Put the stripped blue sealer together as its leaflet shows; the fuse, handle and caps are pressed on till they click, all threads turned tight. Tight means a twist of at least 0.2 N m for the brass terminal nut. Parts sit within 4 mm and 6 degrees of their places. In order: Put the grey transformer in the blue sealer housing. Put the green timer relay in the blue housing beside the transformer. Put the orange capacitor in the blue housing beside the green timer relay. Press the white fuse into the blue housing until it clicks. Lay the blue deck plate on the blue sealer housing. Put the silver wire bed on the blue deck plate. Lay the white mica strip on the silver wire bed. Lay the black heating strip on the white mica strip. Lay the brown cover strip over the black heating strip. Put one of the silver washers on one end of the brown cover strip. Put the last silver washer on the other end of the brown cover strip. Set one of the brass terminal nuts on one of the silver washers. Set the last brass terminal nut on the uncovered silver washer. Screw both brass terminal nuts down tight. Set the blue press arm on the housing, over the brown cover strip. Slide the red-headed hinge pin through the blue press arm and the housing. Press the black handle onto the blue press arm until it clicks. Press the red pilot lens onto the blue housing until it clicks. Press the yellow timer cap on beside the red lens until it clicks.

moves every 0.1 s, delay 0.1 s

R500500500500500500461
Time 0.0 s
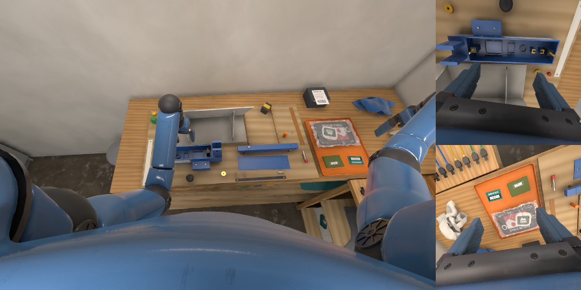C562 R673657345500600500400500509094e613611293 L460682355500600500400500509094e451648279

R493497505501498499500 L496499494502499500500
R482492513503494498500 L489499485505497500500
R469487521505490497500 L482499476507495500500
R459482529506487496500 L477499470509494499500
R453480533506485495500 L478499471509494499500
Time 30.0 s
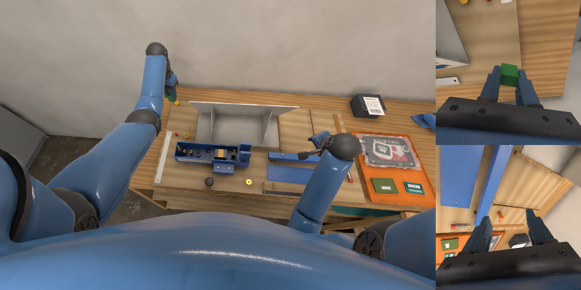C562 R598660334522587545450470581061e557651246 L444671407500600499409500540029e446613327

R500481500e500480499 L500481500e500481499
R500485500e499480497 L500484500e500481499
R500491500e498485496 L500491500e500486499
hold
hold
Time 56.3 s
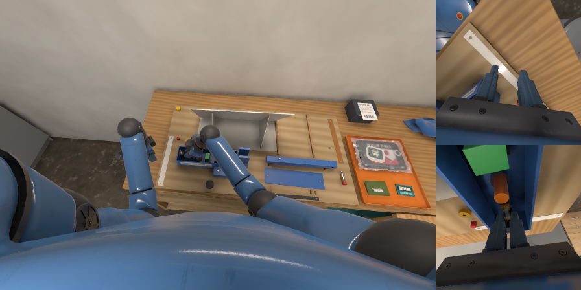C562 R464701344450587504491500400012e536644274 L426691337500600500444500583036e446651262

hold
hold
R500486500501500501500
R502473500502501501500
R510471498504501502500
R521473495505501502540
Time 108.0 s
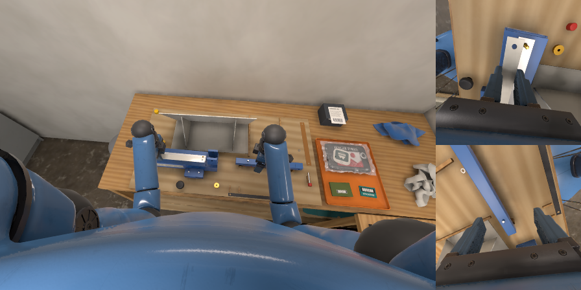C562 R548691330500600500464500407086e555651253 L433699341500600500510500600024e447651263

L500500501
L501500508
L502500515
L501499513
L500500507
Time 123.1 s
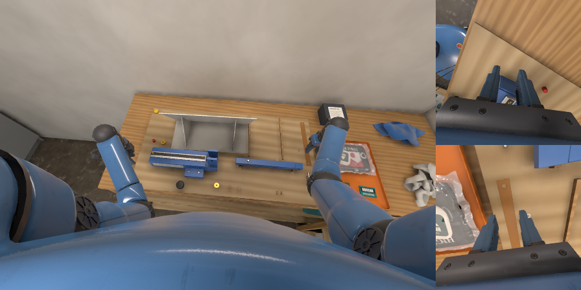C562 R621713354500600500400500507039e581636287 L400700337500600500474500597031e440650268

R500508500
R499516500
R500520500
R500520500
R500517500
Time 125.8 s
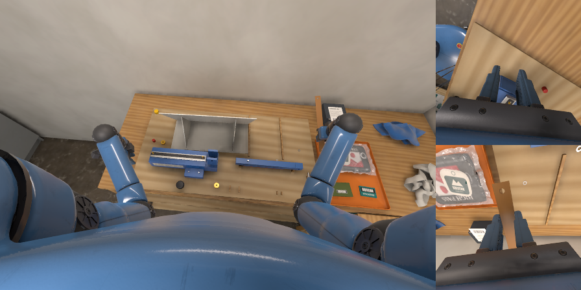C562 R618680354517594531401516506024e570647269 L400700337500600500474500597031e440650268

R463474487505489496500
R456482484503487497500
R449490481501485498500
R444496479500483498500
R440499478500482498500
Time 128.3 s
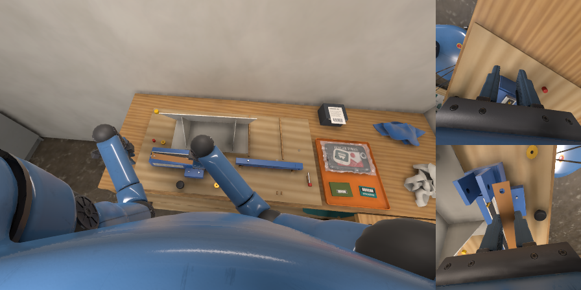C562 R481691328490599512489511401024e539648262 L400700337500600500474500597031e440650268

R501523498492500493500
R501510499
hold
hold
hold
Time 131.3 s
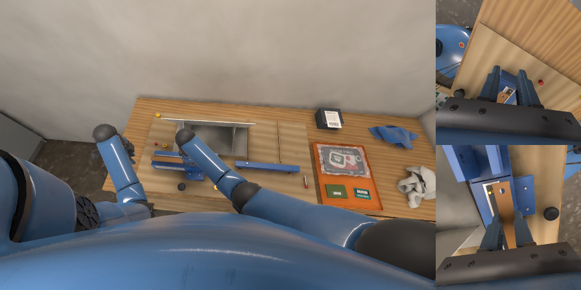C562 R471709338500600500490500400024e524638279 L400700337500600500474500597031e440650268

hold
hold
R501500499
hold
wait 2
R500500508
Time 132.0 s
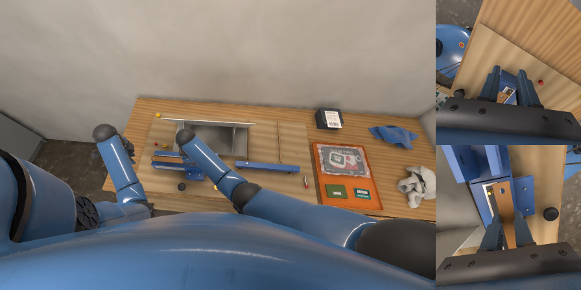C562 R471709337500600500490500400024e524638279 L400700337500600500474500597031e440650268

R500500515
R500499514
R500500508
R500501503
R501503500
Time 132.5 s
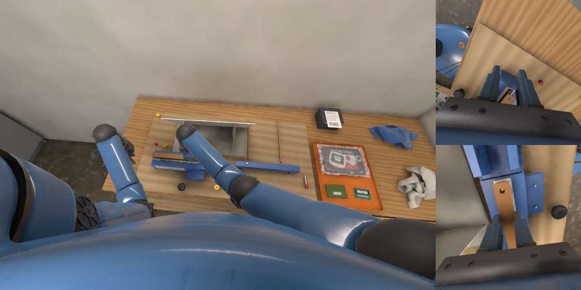C562 R471709343500600500490500400024e522635283 L400700336500600500474500597031e440650267

R501503499500499500500
R500503499
R500503500
R500503501500501500500
R500506500
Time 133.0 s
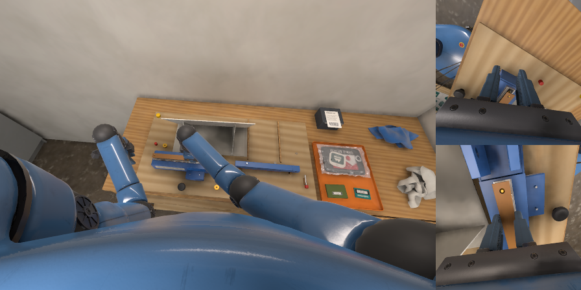C562 R471711343500600500491500400024e522635284 L400700337500600500474500597031e440650268

R500508500
R500509499
R500508500
R500505500
hold
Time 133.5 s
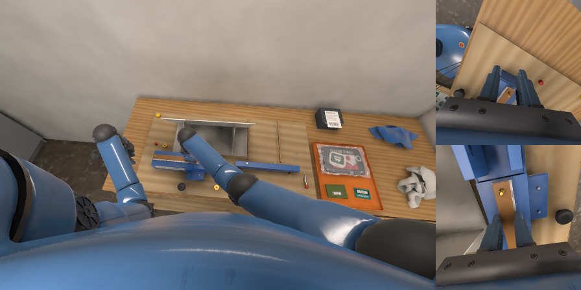C562 R471715343500600500490500400024e521634285 L400700337500600500474500597031e440650268

hold
R501501499500500500510
R501501499500500500507
hold
hold
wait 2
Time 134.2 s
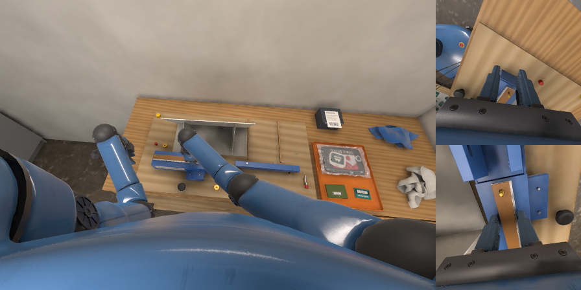C562 R471716343500600500490500400034e521634284 L400700337500600500474500597031e440650268

hold
hold
R500485500
R501471500
R510466500500502500500
R522467500500504500495
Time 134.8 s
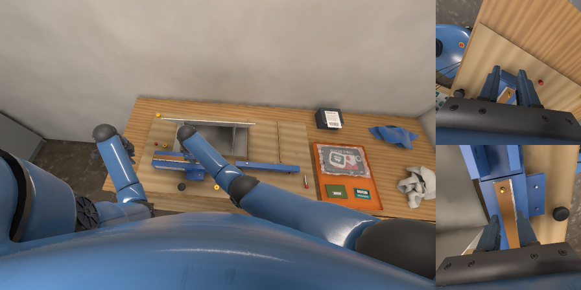C562 R471709343500600500490500400031e522635283 L400700337500600500474500597031e440650268

R539472500500507500500
R554476500500509500500
R561479500499511500500
R562481501499512500500
R562483502500513499500
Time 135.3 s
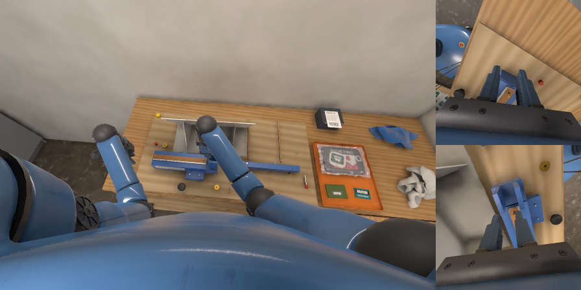C562 R494694343499600500476500403026e536644275 L400700337500600500474500597031e440650268

R563485503500514499500
R564487505500514499500
R564490506500515499500
R564494506499515499500
R564498508499515499500
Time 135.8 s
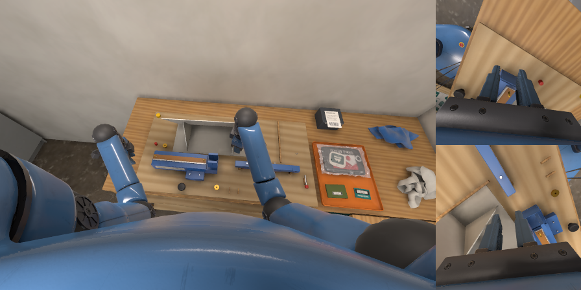C562 R528686345499600500452500412026e549647270 L400700337500600500474500597031e440650268

R564503509500515499500
R564507510500515499500
R563512511500515499500
R562516513500515499500
R561520513500514499500
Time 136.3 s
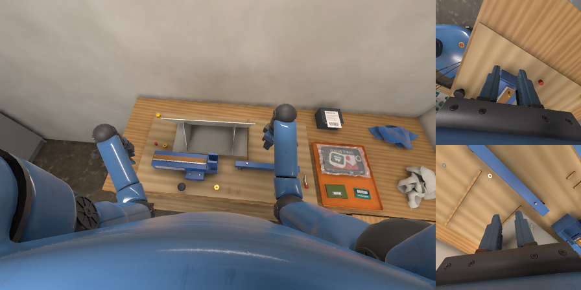C562 R563689350500600500429499429026e558647272 L400700337500600500474500597031e440650268

R559524513501513500500
R557528514501512500500
R555531515500511499500
R552532514500510499500
R548531513501509499500
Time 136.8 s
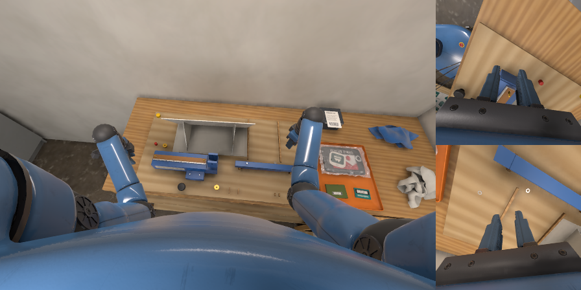C562 R594703357499600499414499448026e569642282 L400700337500600500474500597031e440650268

R538524510501507499500
R526516507500505499500
R513508504
R504502501
hold
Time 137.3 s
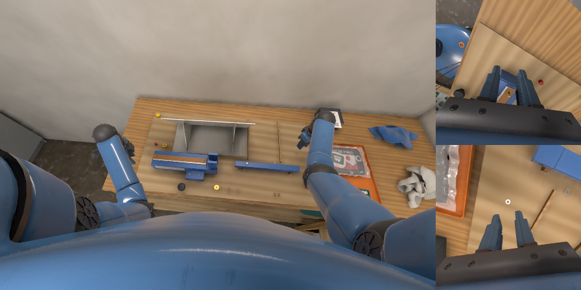C562 R611714362500600499409499458026e579634292 L400700337500600500474500597031e440650268

hold
R500500500 L500500500
R500505500e500505499 L500505500e500505500
R500513500e500513499 L500513500e500513500
R500519500e500519500 L500519500e500519500
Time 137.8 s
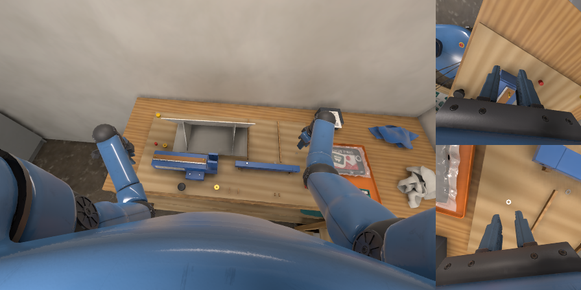C562 R612714362500600500409500458026e579634292 L400700337500600500474500597031e440650268

R500520500e500521500 L500519500e500521500
R500516500e500518499 L500515500e500517500
R500508500e500510499 L500508500e500509500
hold
hold
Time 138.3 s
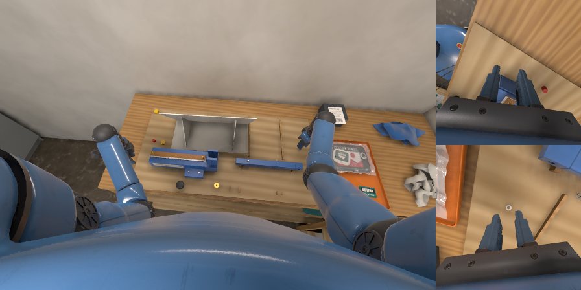C562 R612714362500600500409500458026e579634292 L400699336500600500474500597031e440650267

hold
hold
hold
hold
hold
R499512499
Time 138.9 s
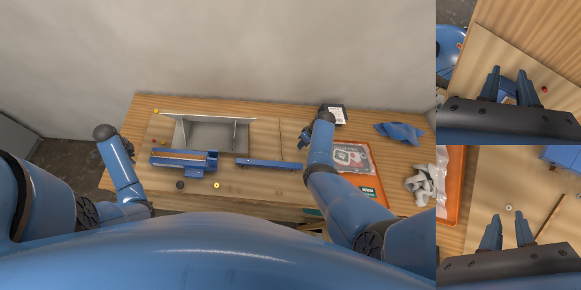C562 R612714362500600500409500458026e579634292 L400700337500600500474500597031e440650268

R499523499
R499524500
R500520501501500500500
R500512500
hold
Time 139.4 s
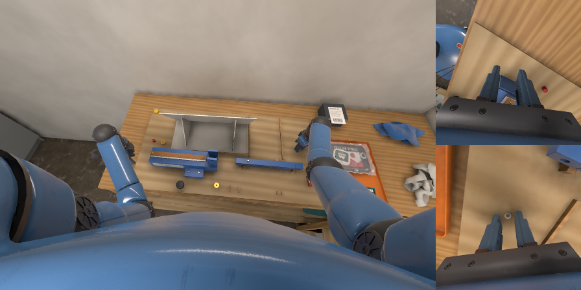C562 R611724362500600500409500458026e581630297 L400700337500600500474500597031e440650268

R500502499500500500474
hold
hold
hold
hold
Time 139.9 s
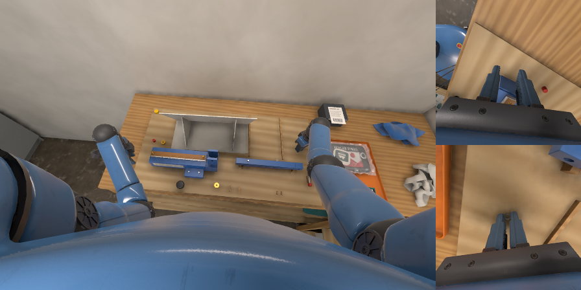C562 R611725362500600500409500458011e581629298 L400700337500600500474500597031e440650268

hold
hold
hold
R500488500
R498474499
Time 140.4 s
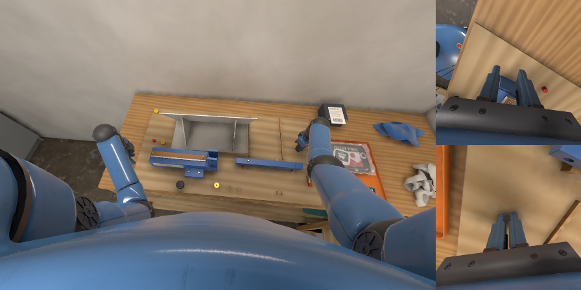C562 R611725362500600500409500458010e581629298 L400700337500600500474500597031e440650268

R489467496500498500500
R477467491500495500500
R462470484500491500500
R449473480499488500500
R444475478499487501500
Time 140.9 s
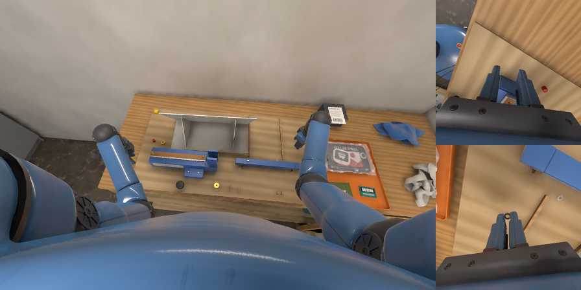C562 R601709358500600501413501451010e572640284 L400700337500600500474500597031e440650268

R444476478499487501500
R444476478499487501500
R444476479500487501500
R443477480500487501500
R442479482499487500500
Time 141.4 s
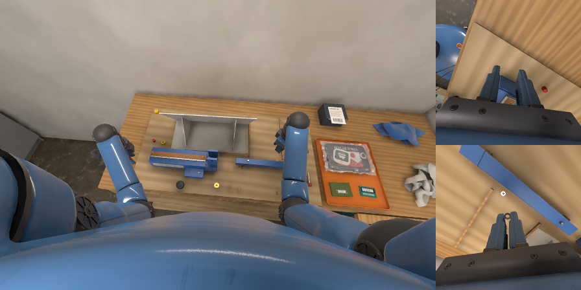C562 R571695347500600501427501432010e559648268 L400700337500600500474500597031e440650268

R441482485499487500500
R440484488499486501500
R439487491499486501500
R439490494500486501500
R437493497500485501500
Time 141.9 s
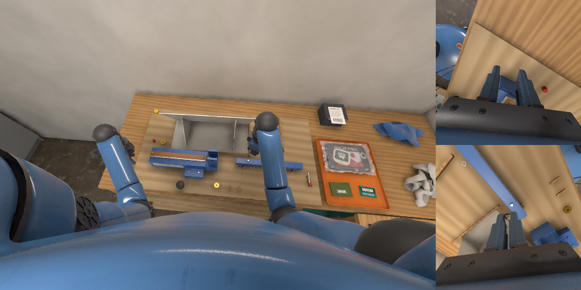C562 R539686340501600500447500416010e552649264 L400700337500600500474500597031e440650268

R436496500500485501500
R436498503500485500500
R435499505500485500500
R436501505500485501500
R441504504500486501500
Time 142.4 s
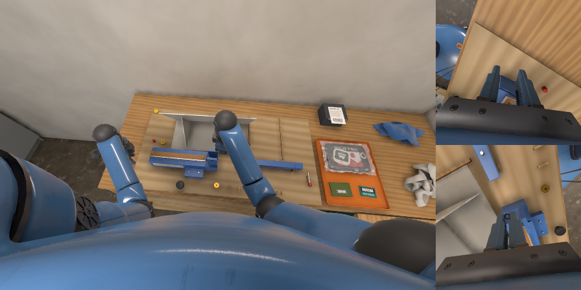C562 R504684340501600500472500404010e540646272 L400700337500600500474500597031e440650268

R454513503500489501500
R468523502500492501500
R482526501
R493522500500498501500
R498512500
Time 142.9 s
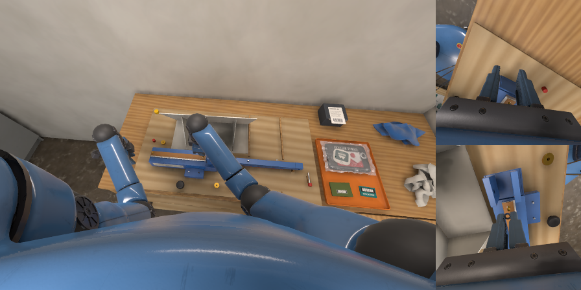C562 R483693342500600500490500401010e530641278 L400700337500600500474500597031e440650268

hold
R500500500
hold
R500501500
R499507499500500499500
R498513499
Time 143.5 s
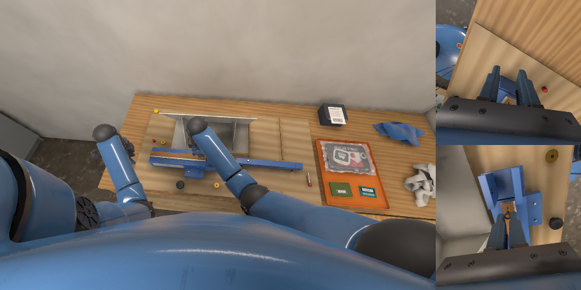C562 R482697342500600500491500400010e530641278 L400700337500600500474500597031e440650268

R498513500
R499510500
R500505499
hold
R500500500
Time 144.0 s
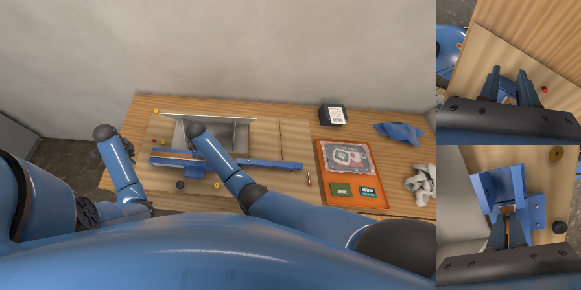C562 R481702342500600500491500400010e529640278 L400700337500600500474500597031e440650268

hold
R500501500
R500506500
R501511500500500499510
R500508500500500500508
hold
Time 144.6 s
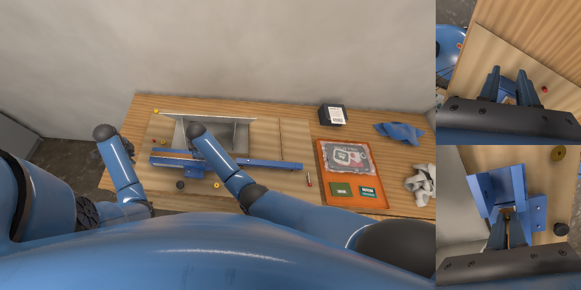C562 R481705342501600500491500400010e529640278 L400700337500600500474500597031e440650268

R501502499
hold
hold
hold
hold
R501488499
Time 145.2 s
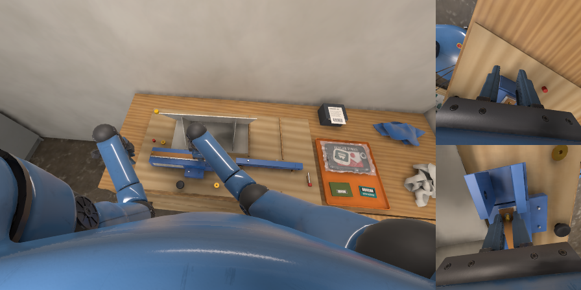C562 R481705342500600500491500400019e529640278 L400700337500600500474500597031e440650268

R502473499
R504461501500502500500
R510457501500504499504
R523466501500509499500
R537480501500514500500
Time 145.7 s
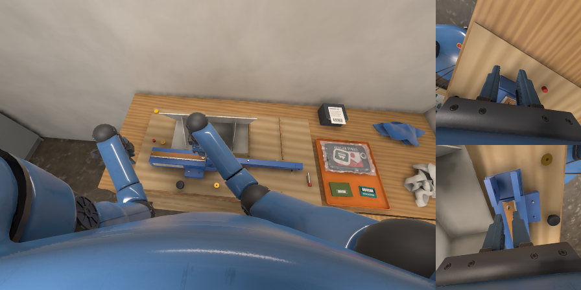C562 R485688342501600500486500401018e530641278 L400700337500600500474500597031e440650268

R551493501500519500500
R559499502500523500500
R563500502500526500500
R563499503500528500500
R562500503500529500500
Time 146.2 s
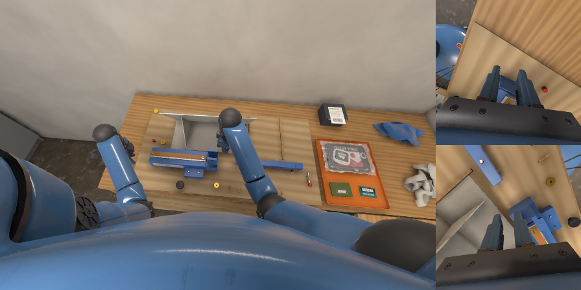C562 R515685343500600500447500415022e543646272 L400700337500600500474500597031e440650268

R562501503500529499500
R562505502500530499500
R561510502500530499500
R559515503500529500500
R557521504500529500500
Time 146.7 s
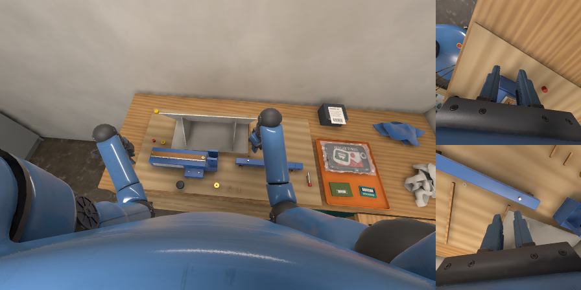C562 R549688344500600500410500457022e553648267 L400700337500600500474500597031e440650268

R554529505500527499500
R549535506500524499500
R543539506500521499500
R536539505500517499500
R523533504500511500500
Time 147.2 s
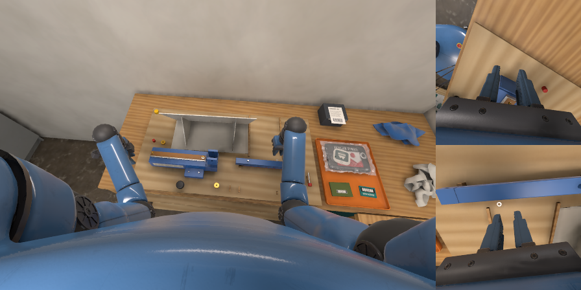C562 R576706347500600499400500502022e560648268 L400700337500600500474500597031e440650268

R510525502501505500500
R503514501501501499500
hold
hold
hold
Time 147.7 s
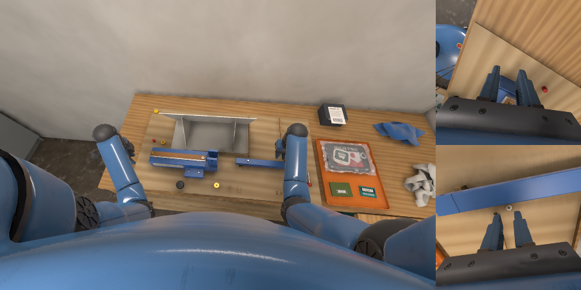C562 R580715347500600500400500509022e562647270 L400700337500600500474500597031e440650268

hold
hold
R500500501
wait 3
R499511499
R498522499
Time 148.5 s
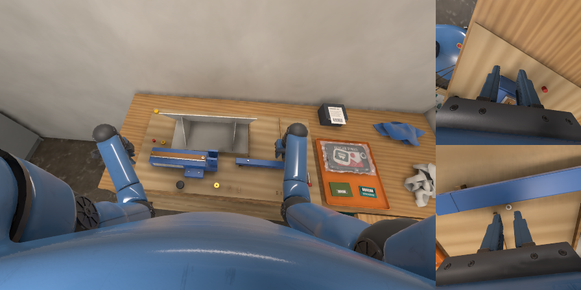C562 R580715348500600500400500509022e562647270 L400700337500600500474500597031e440650268

R499524499
R499520499
R499512499
hold
hold
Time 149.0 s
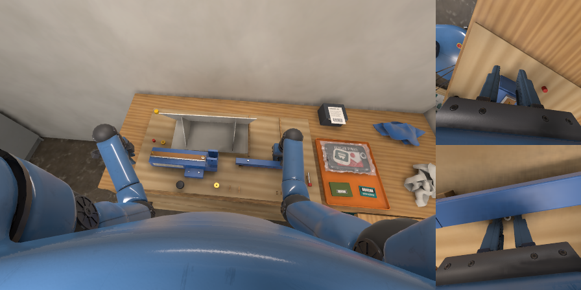C562 R580725347500600500400500509022e562647272 L400700337500600500474500597031e440650268

R500502500500500500478
hold
hold
hold
hold
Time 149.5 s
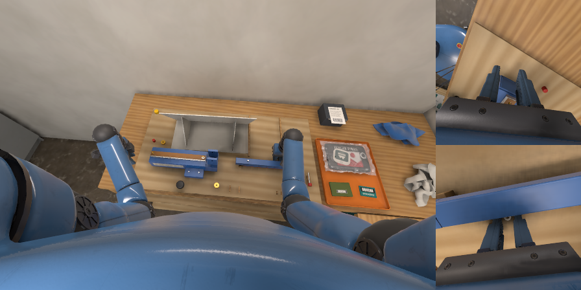C562 R580725348500600500400500509020e562647272 L400700337500600500474500597031e440650268

hold
hold
hold
R501489499
R499475500502500500500
R490466501505498499500
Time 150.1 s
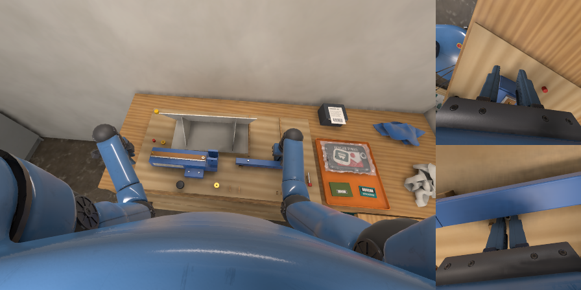C562 R580723347500600500400500509011e562647271 L400700337500600500474500597031e440650268

R478464501508495499500
R462465500508491500500
R449467500506489501500
R444469501505488501500
R443471501505487501500
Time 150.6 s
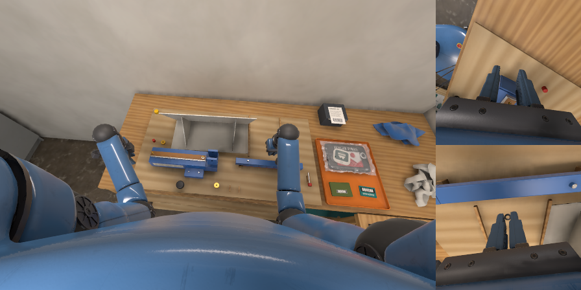C562 R564704348500599513400500498011e557650261 L400700337500600500474500597031e440650268

R443474500504487501500
R442476499502487500500
R441480499501487500500
R441484499500486499500
R440489498498486498500
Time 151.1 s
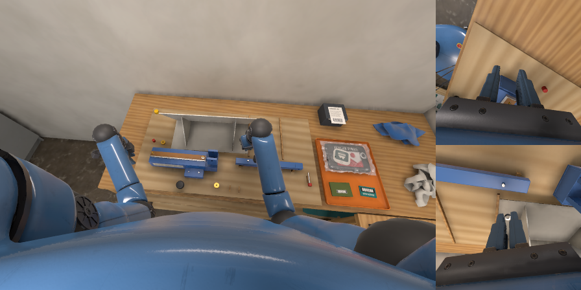C562 R533691348496598518404501474011e552650261 L400700337500600500474500597031e440650268

R439493498496486498500
R438498497494486497500
R438501497493486497500
R441502496493487498500
R445503496493488498500
